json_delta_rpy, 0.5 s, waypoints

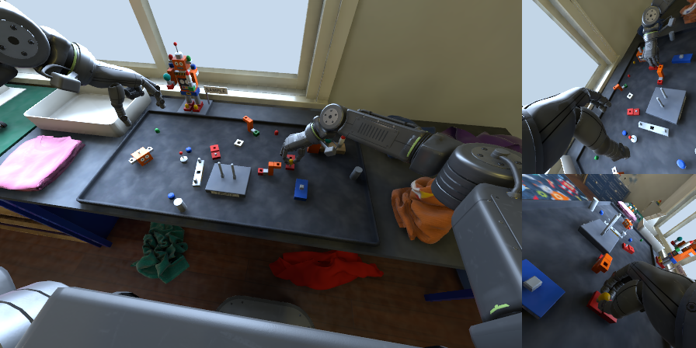R 601 -29 44, 0 1 -100, 2 100 1, 9, tips 12 28 104, 20 50 105, 5 49 105, -9 36 47, -18 35 43. L 498 322 280, 1 0 -100, -87 50 -1, 69, tips 13 2 104, 20 -80 105, 5 -80 105, -9 -34 55, -18 -33 50. Base. Camera 169 11 550, 58 9 -81, 14 -99 0

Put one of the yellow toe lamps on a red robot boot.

{"right": {"position": {"x": -1.7, "y": 1.5, "z": -8.9}, "rotation": {"roll": 0.6, "pitch": 0.6, "yaw": 0.4}, "grip": 0.00, "thumb": {"thumb_x": 0.3, "thumb_y": 9.3, "thumb_z": -2.9}, "index": {"index_x": -0.9, "index_y": -4.8, "index_z": -1.7}, "middle": {"middle_x": -0.2, "middle_y": -4.8, "middle_z": -2.0}, "ring": {"ring_x": 0.3, "ring_y": -0.2, "ring_z": 0.1}, "little": {"little_x": 0.4, "little_y": 0.0, "little_z": 0.0}}, "left": {"position": {"x": 0.1, "y": 0.3, "z": -0.3}, "rotation": {"roll": 0.1, "pitch": 0.0, "yaw": 0.0}, "thumb": {"thumb_x": -0.7, "thumb_y": -0.7, "thumb_z": -0.2}, "index": {"index_x": 0.3, "index_y": 0.0, "index_z": -0.2}, "middle": {"middle_x": -0.1, "middle_y": -0.2, "middle_z": -0.1}, "ring": {"ring_x": -0.1, "ring_y": -0.2, "ring_z": 0.0}, "little": {"little_x": 0.3, "little_y": 0.0, "little_z": 0.1}}}
